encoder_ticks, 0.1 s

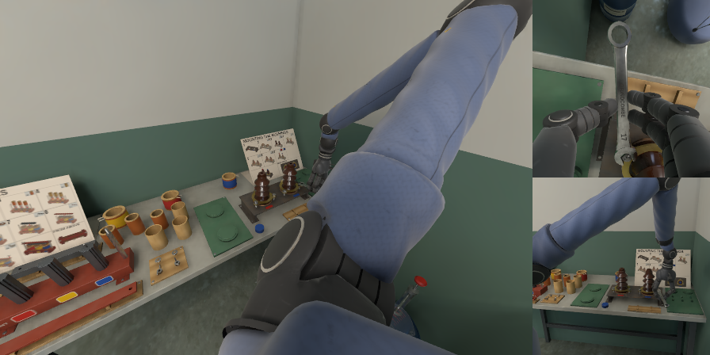R joints 35 134 -82 108 -42 28 14, 126 -896 89, 5 9 -99, 45 89 10, 11, tips 0 -16 175, 15 17 177, -15 20 177. Torso joints 614. Base. Head -68 32. Camera 83 -92 643, 32 -78 -53, -93 -38 0
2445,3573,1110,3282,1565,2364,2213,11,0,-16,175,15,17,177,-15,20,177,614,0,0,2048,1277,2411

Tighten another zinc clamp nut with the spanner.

2454,3575,1111,3289,1561,2358,2249,0,0,9,162,15,-4,168,-15,2,170,614,0,0,2048,1279,2411
